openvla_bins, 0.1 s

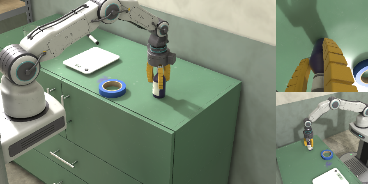R 85 -37 1845, 4 84 55, -81 35 -47, 49. Camera 985, 0 -86 -52

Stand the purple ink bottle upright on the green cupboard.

128 128 128 128 128 128 159
